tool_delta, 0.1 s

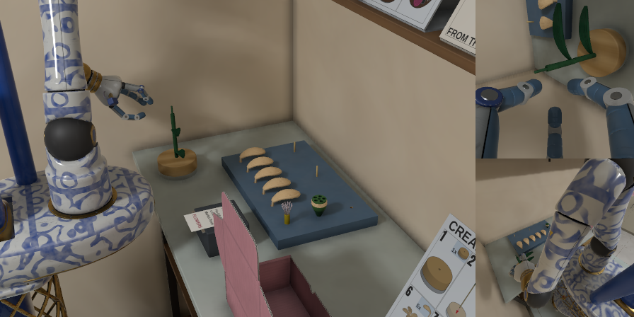R -303 725 1626, 76 59 26, -65 69 33, 35, tips 0 -26 146, 22 13 146, -22 13 146. Base. Camera 958, -2 49 87, 100 4 0

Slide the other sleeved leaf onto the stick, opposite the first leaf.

R493488497485512525499t500500500i499500500m500500500 B500500500
